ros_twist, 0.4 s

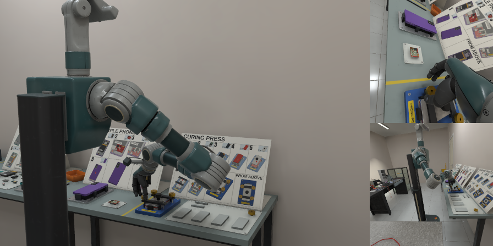R 391 22 54, 0 0 -100, 51 86 0, 39, tips 8 16 125, 24 69 125, 6 70 125, -10 40 66, -21 39 59. Base. Camera -777 -863 561, 86 50 -14, 50 -87 0

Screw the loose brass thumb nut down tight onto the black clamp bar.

twist: {linear: {x: -0.041, y: -0.058, z: -0.002}, angular: {x: 0.00, y: 0.00, z: 0.00}}
gripper: {position: 0.030}
thumb: {thumb_x: -0.001, thumb_y: 0.000, thumb_z: 0.000}
index: {index_x: 0.000, index_y: 0.000, index_z: 0.000}
middle: {middle_x: 0.000, middle_y: 0.000, middle_z: 0.000}
ring: {ring_x: 0.000, ring_y: 0.000, ring_z: 0.000}
little: {little_x: 0.000, little_y: 0.000, little_z: 0.000}
cmd_vel: {linear: {x: -0.001, y: 0.001}, angular: {z: 0.004}}
